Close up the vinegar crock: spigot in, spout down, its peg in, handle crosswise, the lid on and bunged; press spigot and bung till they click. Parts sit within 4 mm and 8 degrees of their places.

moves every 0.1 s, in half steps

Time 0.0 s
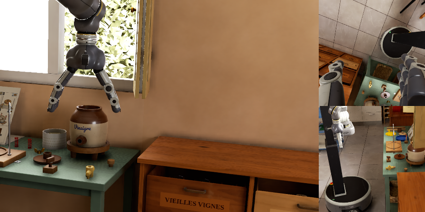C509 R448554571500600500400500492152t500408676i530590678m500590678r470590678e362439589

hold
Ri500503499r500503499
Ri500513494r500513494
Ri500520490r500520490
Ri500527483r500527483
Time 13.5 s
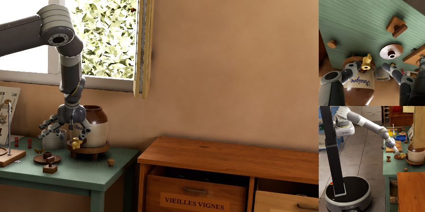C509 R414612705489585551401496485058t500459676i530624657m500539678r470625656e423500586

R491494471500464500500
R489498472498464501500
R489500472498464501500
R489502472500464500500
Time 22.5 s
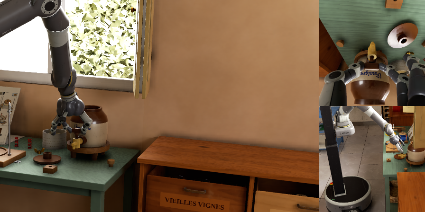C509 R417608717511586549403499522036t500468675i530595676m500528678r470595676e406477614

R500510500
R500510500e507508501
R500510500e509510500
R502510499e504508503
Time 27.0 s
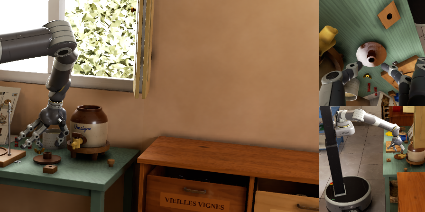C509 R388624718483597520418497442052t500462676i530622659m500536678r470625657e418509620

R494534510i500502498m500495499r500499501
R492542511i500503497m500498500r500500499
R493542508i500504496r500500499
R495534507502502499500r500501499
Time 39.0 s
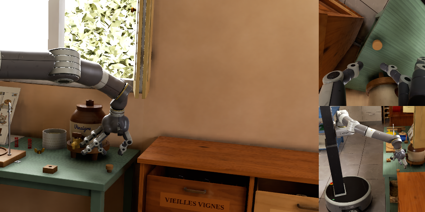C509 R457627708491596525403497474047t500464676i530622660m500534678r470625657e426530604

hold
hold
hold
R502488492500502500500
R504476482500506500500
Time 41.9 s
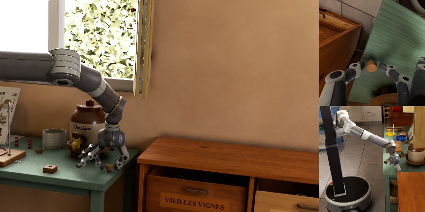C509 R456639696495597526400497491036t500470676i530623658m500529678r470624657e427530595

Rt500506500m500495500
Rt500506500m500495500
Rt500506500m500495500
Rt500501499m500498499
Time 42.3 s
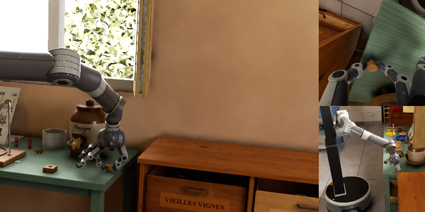C509 R456639696495597526400497491028t500475677i530623658m500526679r470624657e427530595

Rt500508497i500499500m500487495r500498502
Rt500516494i500496503m500475490r500494505
Rt500521491i500493506m500469486r500492506
Ri500493505m500470487r500492506
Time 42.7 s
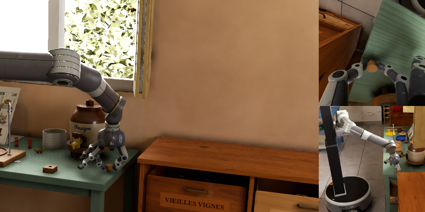C509 R456639696495597526400497491024t500476675i530615665m500524677r470617663e427530595

Ri500495504m500469487r500492506
Ri500495503r500492505
Ri500494504r500492505
Rr500492505
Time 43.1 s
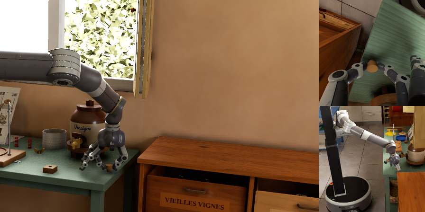C509 R456639696495597526400497491024t500476675i530608670m500524677r470608669e427530595

R500498500i500494503r500492505
R499484498i500496502r500492505
R499464498i500496502r500492504e501484490
R498438501i500495503
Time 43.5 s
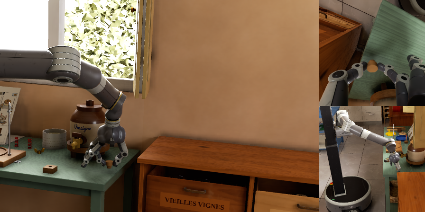C509 R456633696495597526400497491024t500476675i530603673m500524677r470598675e427528594

R497422506
R490408519r500497501
R482402530498500501500e492448515
R476404540
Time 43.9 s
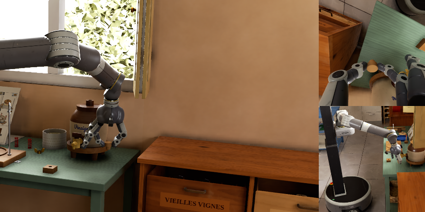C509 R453613701495597525400497491024t500476675i530599675m500524677r470595676e426516594

R472408545
R468410549499500503500
R462414552
R461418555e483464543
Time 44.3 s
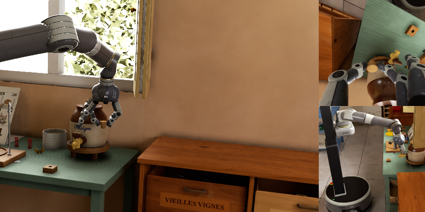C509 R446594712494597525400496492024t500476675i530598675m500524677r470595676e423505601

R460420560e482472546
R459426563
R456430567499500503500
R456434574
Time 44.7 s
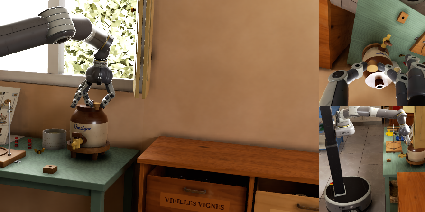C509 R437577726493597525400495492024t500476675i530598675m500524677r470595676e418499612

R458442577
R461454583
R464466585e467522586
R471484577500500500500e473542576
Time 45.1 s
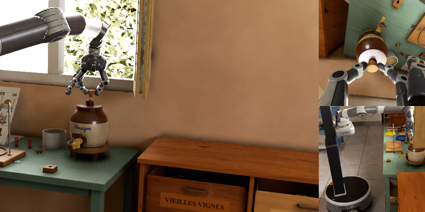C509 R428568744492597524401494491024t500476675i530598675m500524677r470595676e410499629

R482502560500500500500
R491512539
R494516523
R499512510
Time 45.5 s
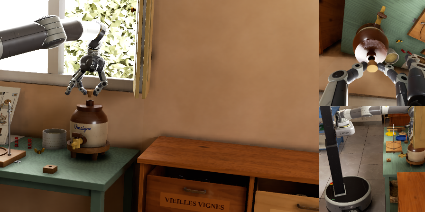C509 R426570752492597524401494491024t500476675i530598675m500524677r470595676e405505640

hold
hold
hold
hold
hold
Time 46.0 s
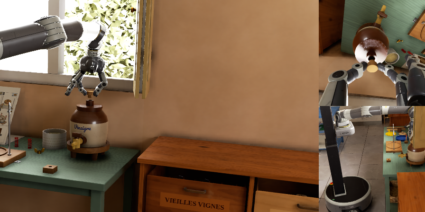C509 R426571752492597524401494491024t500476675i530598675m500524677r470595676e405505640

R502502499501500502500
R501506497
R501508497503500501500
R501506497
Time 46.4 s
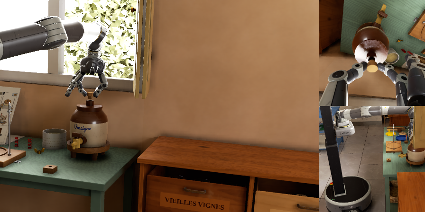C509 R426572752492596525401494491024t500476675i530598675m500524677r470595676e406506639

R501506497
R500510500
R500512500
R500510500
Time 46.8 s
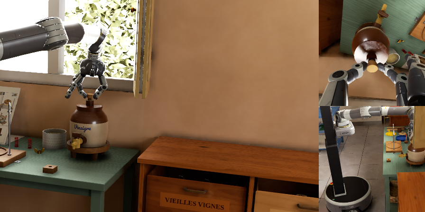C509 R426574751492596525401494491024t500476675i530598675m500524677r470595676e407506638

R500508500
R500510500
R500512500
R500512500
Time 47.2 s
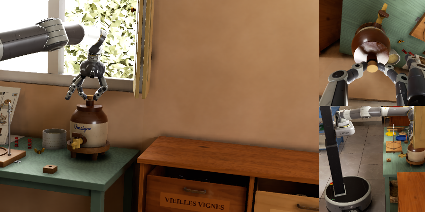C509 R427576751492596526401494491024t500477675i530598675m500524677r470595676e407507638

R500512500
R500516500
R500518500
R500520500
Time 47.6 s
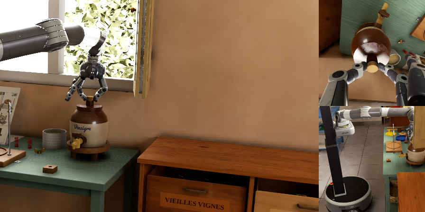C509 R427577751492596526401494491024t500477675i530598675m500524677r470595676e407508638

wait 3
R500510500t500510497m500483495
R500508500t500499500m500499500
Rt500499500m500501500
Rt500497500m500502500
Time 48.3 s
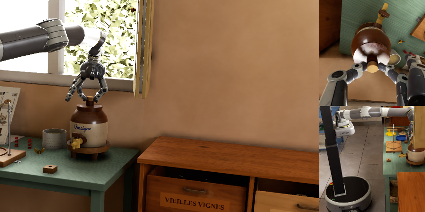C509 R427577751492596526401494491028t500475675i530598675m500526677r470595676e407508638

Rt500496500m500503500
Rt500491500i500507496m500507500r500509496
Rt500490501i500514491m500507501r500519490
Ri500515491m500506501r500520488
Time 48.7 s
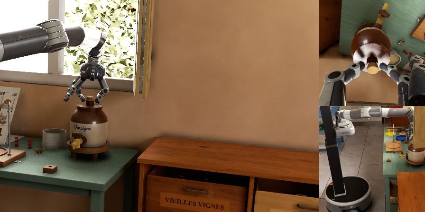C509 R427578751492596526401494491043t500467675i530608670m500533678r470608670e408508638

R499496498t500497501i500515490m500502501r500516489
R500482496i500512490m500499500r500512490
R501468490i500507494r500509493
R499454482i500505496
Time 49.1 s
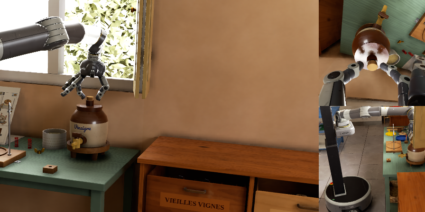C509 R427574750492596526401494491045t500465676i530618662m500533678r470623658e408506637

R494446472t500496500m500504500r500503498
R483450457t500487500i500505496m500512500
R468460440t500483500i500503497m500517500e522456431
R454472427t500486500
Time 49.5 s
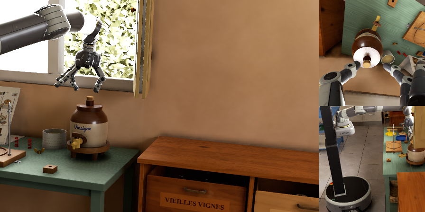C509 R422564739492596526401494492070t500453676i530622659m500546678r470624658e411496626

R449482423i500503497
R452488433
R462492446
R475494461499498503500
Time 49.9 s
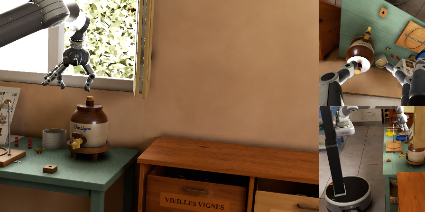C509 R412561726492596526401495491079t500448676i530622659m500550678r470624658e413486610

R484496475
R491498487
hold
R497500499
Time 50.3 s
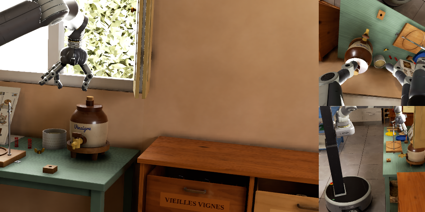C509 R411561723492596526401494491079t500448676i530622659m500550678r470624658e413484607

hold
hold
hold
hold
